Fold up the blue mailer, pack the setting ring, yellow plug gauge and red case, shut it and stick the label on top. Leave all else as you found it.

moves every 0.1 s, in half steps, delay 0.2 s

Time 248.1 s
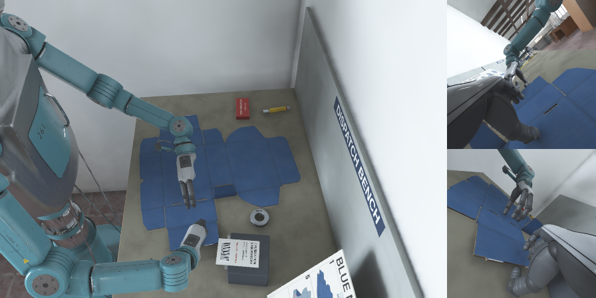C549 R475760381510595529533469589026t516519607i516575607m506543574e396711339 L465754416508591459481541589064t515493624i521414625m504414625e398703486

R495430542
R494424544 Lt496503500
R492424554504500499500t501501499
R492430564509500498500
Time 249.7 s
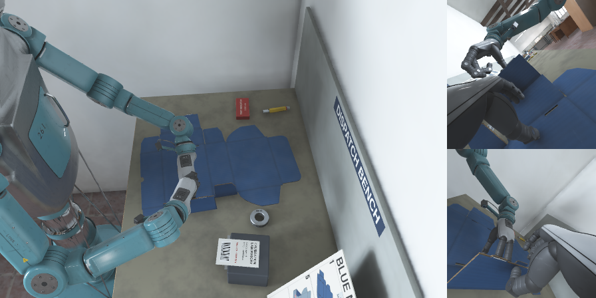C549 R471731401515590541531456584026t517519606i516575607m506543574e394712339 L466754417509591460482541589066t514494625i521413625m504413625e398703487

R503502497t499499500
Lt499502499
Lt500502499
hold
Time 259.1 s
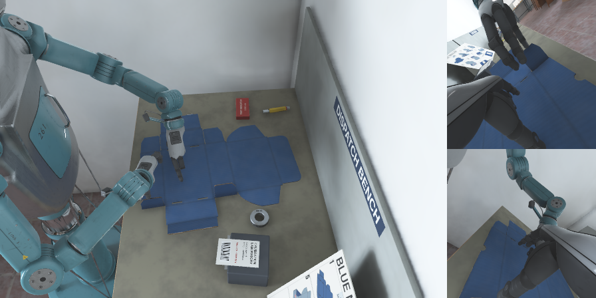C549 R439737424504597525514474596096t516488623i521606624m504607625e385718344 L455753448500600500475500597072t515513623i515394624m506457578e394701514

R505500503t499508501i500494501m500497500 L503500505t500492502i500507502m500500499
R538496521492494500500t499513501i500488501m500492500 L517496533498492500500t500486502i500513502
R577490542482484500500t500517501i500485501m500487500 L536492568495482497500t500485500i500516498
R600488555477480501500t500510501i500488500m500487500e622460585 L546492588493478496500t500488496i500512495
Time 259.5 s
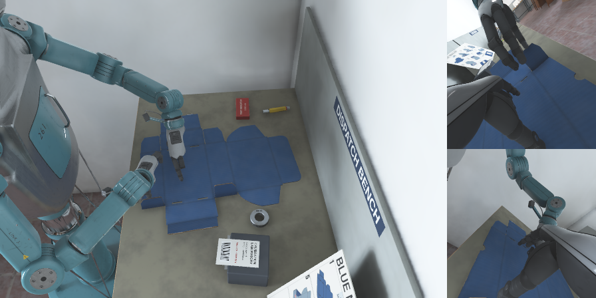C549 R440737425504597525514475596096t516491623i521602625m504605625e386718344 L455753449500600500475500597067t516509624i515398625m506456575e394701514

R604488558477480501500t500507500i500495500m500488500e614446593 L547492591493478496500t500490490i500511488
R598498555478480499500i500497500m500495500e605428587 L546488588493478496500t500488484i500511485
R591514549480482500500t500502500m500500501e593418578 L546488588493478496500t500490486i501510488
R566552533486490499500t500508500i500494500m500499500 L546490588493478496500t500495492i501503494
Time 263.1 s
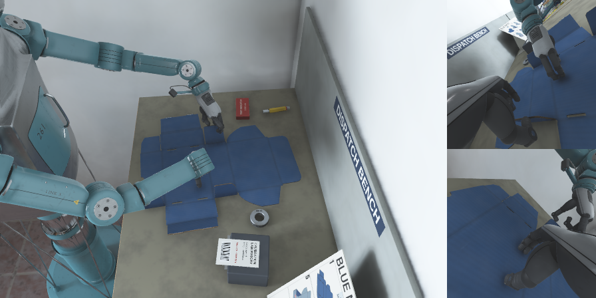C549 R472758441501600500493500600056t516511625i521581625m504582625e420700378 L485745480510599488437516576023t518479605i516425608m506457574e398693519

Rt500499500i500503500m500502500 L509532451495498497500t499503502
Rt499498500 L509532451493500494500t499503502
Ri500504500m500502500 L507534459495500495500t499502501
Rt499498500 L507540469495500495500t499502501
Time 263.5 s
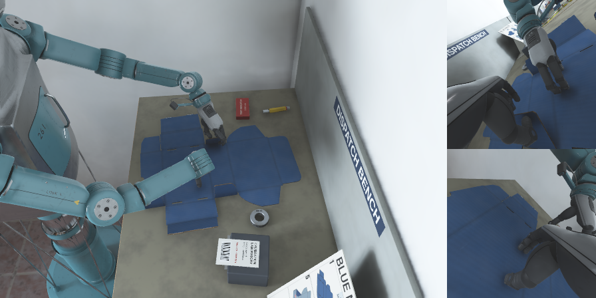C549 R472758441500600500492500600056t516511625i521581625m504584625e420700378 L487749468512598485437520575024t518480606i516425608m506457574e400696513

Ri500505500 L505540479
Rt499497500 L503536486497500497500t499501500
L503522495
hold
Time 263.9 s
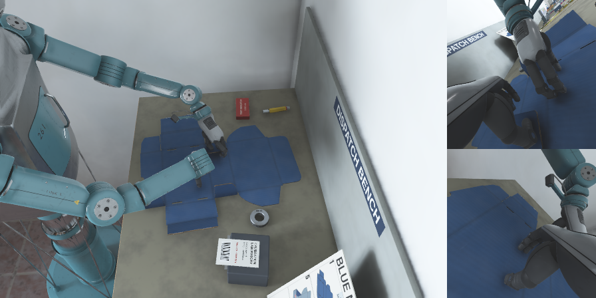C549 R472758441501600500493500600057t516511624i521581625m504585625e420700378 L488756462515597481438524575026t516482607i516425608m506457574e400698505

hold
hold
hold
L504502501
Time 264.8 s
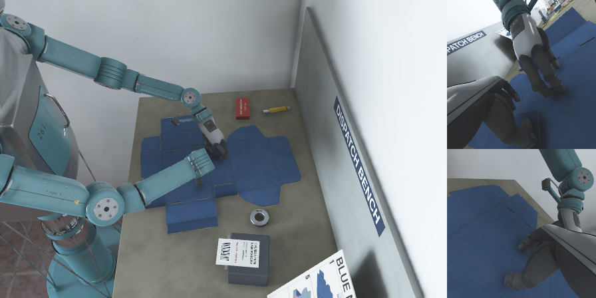C549 R472758441501600500493500600057t516511624i521581625m504585625e420700378 L488758461516597481438525575026t516482607i516425608m506457574e401698503

R496498499 L499466514
R493478505504498501500 L497430530
R483468531512498503500 L490412543
R474472553520498502500t500498500i500501500m500501500 L483414547e482480570
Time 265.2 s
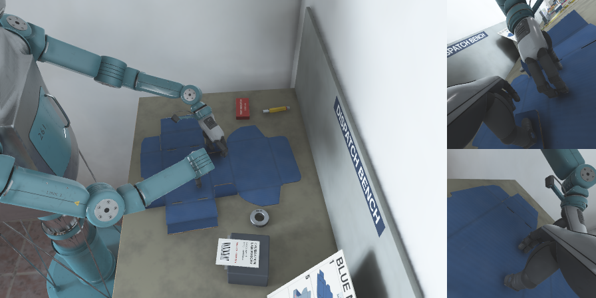C549 R472758441500600500492500600061t515509625i521585625m504586625e420700378 L488753464516597481438525575026t516481607i516425608m506457574e400698505

R469482565526498504500 L466438560503500503500
R469484567526498504500 L451466573505500505500
R469484567526498502500 L439488581506500508500
R466484568526496502500 L434494582506500508500
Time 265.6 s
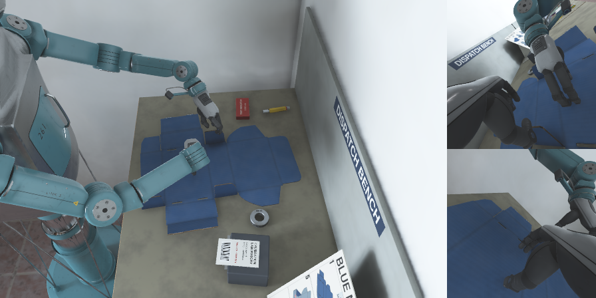C549 R467752453498599515491485598064t515507625i521586625m504586625e417702379 L483738475515597483438523575026t516481607i516425608m506457574e396695521

R469486567526496502500e489504520 L435504580506502508500
R469488565524498503500e496498516 L437512580505502505500
R474500553520498502500e498496516 L438520582
R481518541516498502500e498496518 L440528583502500502500
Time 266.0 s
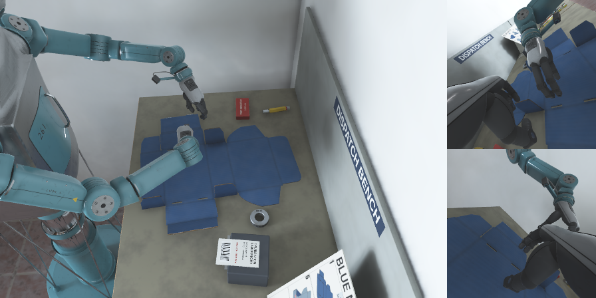C549 R460749468496594533489467594064t515507625i521586625m504587625e414704384 L469737493511599488437516576026t516481607i516425608m506457574e384694535

R489530522e503494515 L443538579
R496532507504500501500e506492512 L449550571
R500530500e504492511 L464572549
R502526498e504494511 L482584525
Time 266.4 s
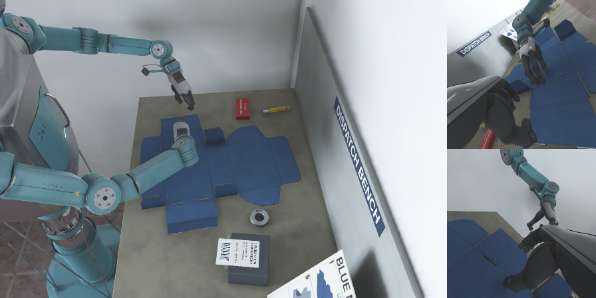C549 R456752476495591541488458590064t515507625i521586625m504587625e414703388 L457744510510599489437515576026t516481607i516425608m506457574e371693545

R500522498 L494560507
hold
Rt498498500 L502504502
Rt497498500
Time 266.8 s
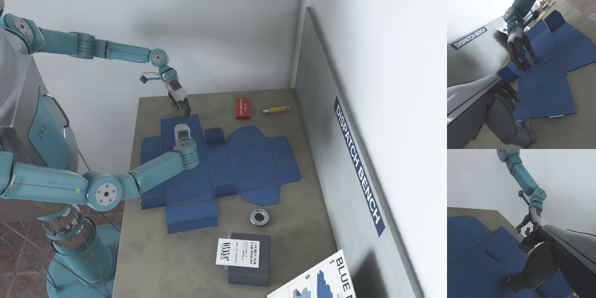C549 R457754476495591542489458590063t517509624i521586625m504587625e415702389 L453757515510599488437515576026t516481607i516425608m506457574e367697543

Rt496497500
hold
Rt495497500 L504508501
L504522499498500500500
Rt495496500 L502530498
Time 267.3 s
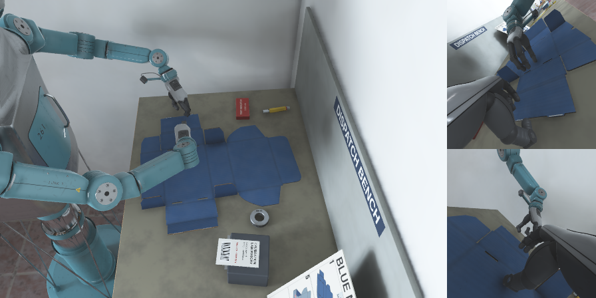C549 R457754476495591541489459590063t517509624i521586625m504587625e415701389 L453757515510599489437515576026t516481607i516425608m506457574e367697543

Rt494496500 L502528498
L503518497
L504508491
Rt493496500 L505502489
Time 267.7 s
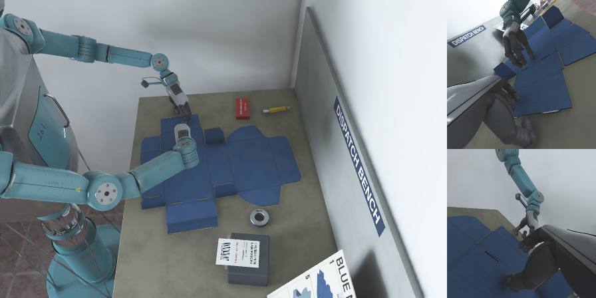C549 R457754476495591541489459590063t517508624i521586625m504587625e415701389 L453762514510599488437516576026t516481607i516425608m506457574e368699541

L505502485
L505500489
Rt493496500 L503494495
Rt493496500 L503484495
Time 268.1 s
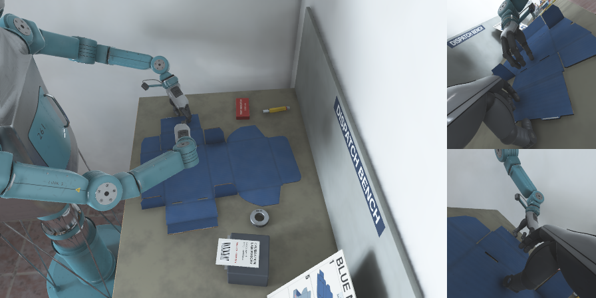C549 R457754476495591541489459590064t516508624i521586625m504587625e415701389 L453762512510599488437515576026t516482607i516425608m506457574e368700540

L504468493t502499499
Rt492496500 L505460489
L506458483
L505462477
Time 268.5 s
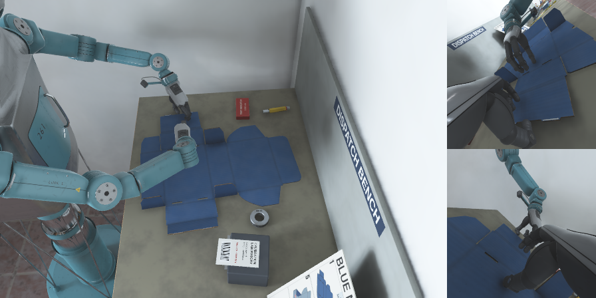C549 R457754476495591541489459591064t516507624i521586625m504587625e415701389 L454758511510599488437515576027t515483607i516425608m506457574e368699541

L507464471t502498499
L507470469t503498499
L507478471
Rt492496499 L505492489496500499500
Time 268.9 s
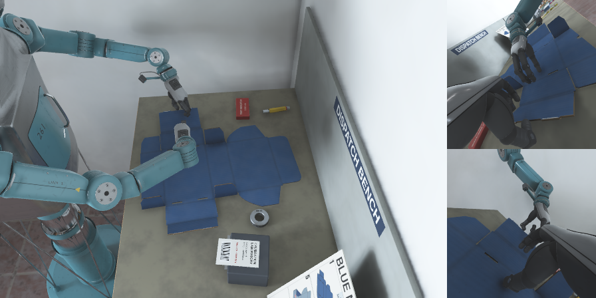C549 R457754476495591541489459591064t516507625i521586625m504587625e415701389 L454749507510599488437515576026t515482606i516425608m506457574e367696544

L503506523493500494500t500500501
Rt491495499 L498526547490500492500t499501501
R498520498t491494499 L494544552488500491500
L495556540488500491500
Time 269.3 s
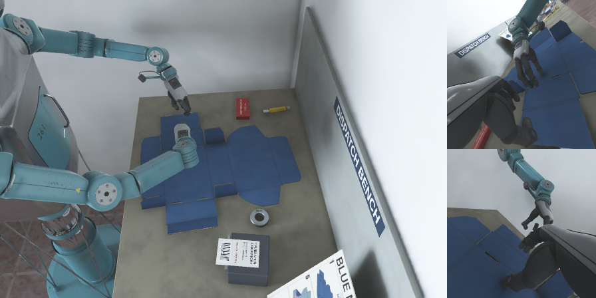C549 R457754476495591541489459591063t516508625i521586625m504587625e415701389 L455748507512598485438519576025t517481606i516425608m506457574e367696544

L499558522490500492500t499500500
L503546497494500492500e502518480
L507524469
L511492461
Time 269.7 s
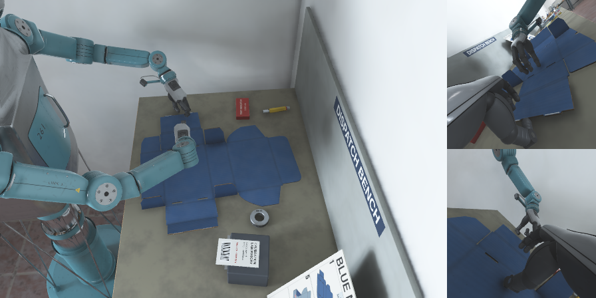C549 R456754476495591541489459591064t515507624i521586625m504587625e415702389 L454759513519595477440530574026t516481607i516425608m506457574e365701540

L510460465
L509436459498500502500t503499500
L509426449t504498499
Rt495497499 L512424445498500500500
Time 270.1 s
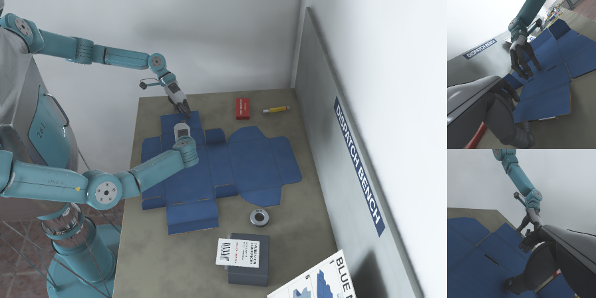C549 R457754476495591540489459591066t513505624i521586625m504587625e415701389 L455755508520595477440530574027t513483607i516425608m506457574e365701540

L513426441495500497500t502499499
Rt495496500 L513436433491500494500
Rt496497500 L514448429488500491500t501499500
L513466431484500488500t501499500
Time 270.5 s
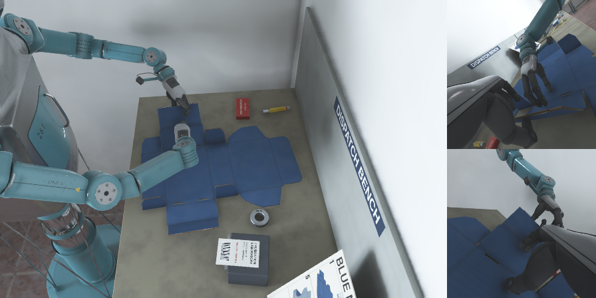C549 R457754476495591541489459591065t513506624i521586625m504587625e415701389 L457739495521594474440533573026t517481606i516425608m506457574e366697543

Rt497497500 L512482439481500485500
Ri500501500 L510496455485500486500t500499500
Rt497497500 L506502473490500492500
Rt497494500 L503502507496500499500
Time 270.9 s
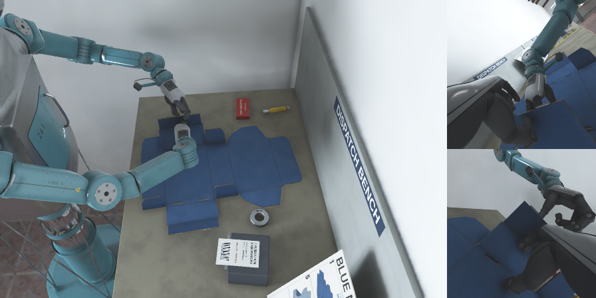C549 R457754475495591541489459590063t514508624i521586625m504585625e415701389 L459732481529589464444546569026t517482606i516425608m506457574e367700540

Rm500505500 L494502556505500505500e488480526
Rt498493500m500505500 L488500590510498508500e483466539
Rt498494500m500501500 L487494593510498508500e483464537
L493494568506500508500
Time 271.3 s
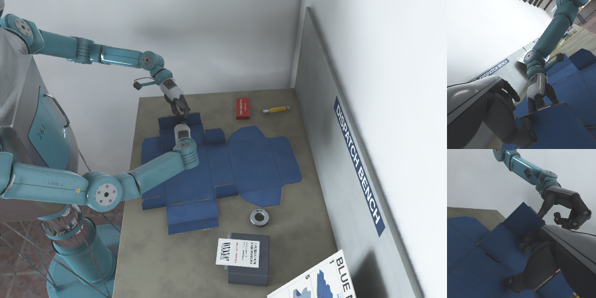C549 R457754476495591541489458590065t514507624i521587625m504587625e415702389 L458732486529589464444546569025t516481606i516425608m506457574e365700541

Rm500499500 L499498533
Rt498496500 L502500509502500502500t500501500
Rt499496500 Lt499501500
hold
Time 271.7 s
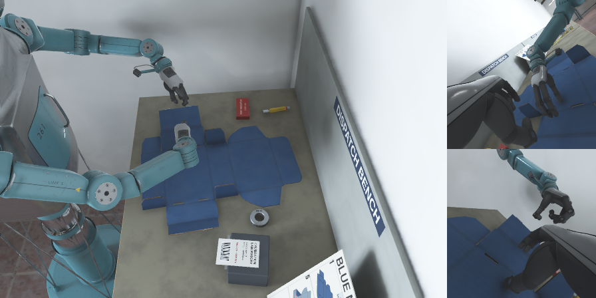C549 R457754476495591541489459590066t514506624i521587625m504587625e415701389 L456731498526591468442541570025t517481606i516425608m506457574e363695546

R498508489502500500500 L486498499502500502500
R499486477498500500500e508508455 L461490493505500505500
R498474454490500500500e516504430 L441496487511504507500
R497476432478502499500t501499500e518498418 L437512480513508507500
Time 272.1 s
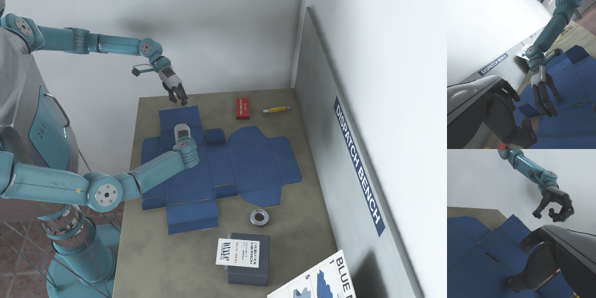C549 R457754475495592540489460591065t514507624i521587625m504587625e415702388 L454730498525592469441540571026t516482606i516425608m506457574e362694547

R497492415470504497500t502503500 L444530477512512509500
R499500414466504496500 L450542478512514511500
R501502414466504496500t501503500e509488443 L454548477512516511500
R501504414464504496500 L456550478512516509500
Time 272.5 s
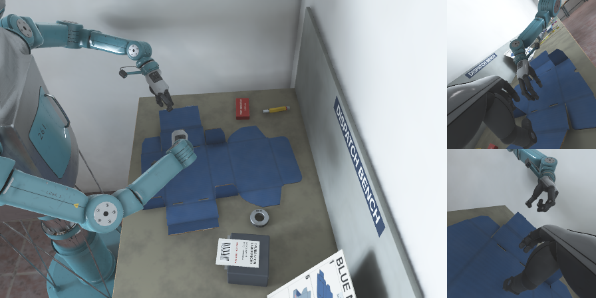C549 R457751459498597523490477597067t514505624i521587625m504587625e419702372 L441734494518596476444530578026t516482606i516425608m506457574e356691551

R499518432472504498500 L458554478511516507500
R500536463484502498500 L462558479511514507500
R501546488494500501500 L472562486509510506500
R500542498 L486568491
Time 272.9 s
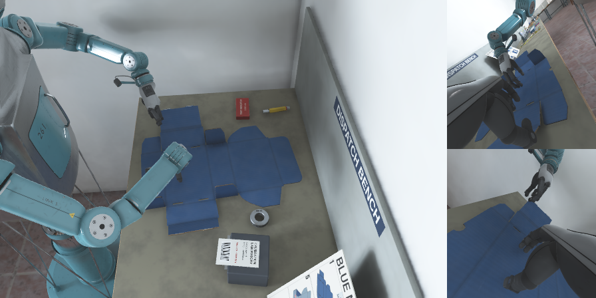C549 R457753443500600501493499600065t515507624i521587625m504587625e420699361 L432745490510598483452520586026t516482606i516425608m506457574e354692550

R500528500 L493556494
L498528498
hold
hold
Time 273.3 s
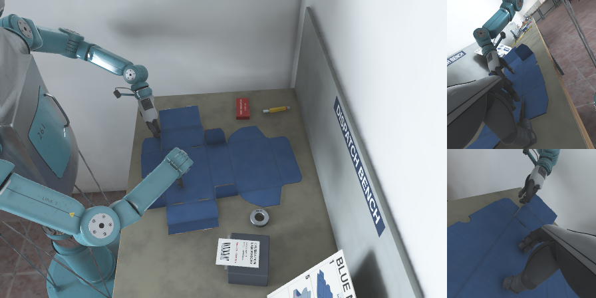C549 R457758442501600500493500600065t515506624i521586625m504586625e419701362 L428757488507599486455516588026t516482606i516425608m506457574e354697547

Rt500502500m499502501
hold
L502502500
L505514497
Rt500503500 L505528495
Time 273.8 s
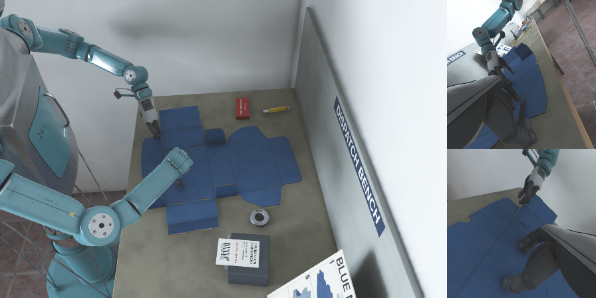C549 R457758442501600501493499600065t515506624i521586625m504586625e419701362 L428757488507599486454516588026t516482606i516425608m506457574e354697547

Rm499503501 L503530495
L503522495
Rt500503501 L504512493502500500500
Ri501500500 L505504489
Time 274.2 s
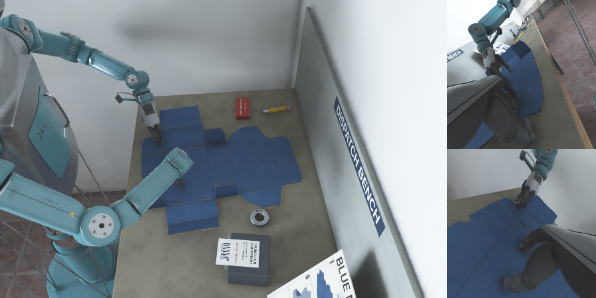C549 R457758442501600501492499600065t515506624i521587625m504586625e419701362 L429762487507599486454516588026t516482606i516425608m506457574e355699545

Rt500503501 L504502484
L504500484
Rm500503501 L504496491
Rt500503500 L503490495
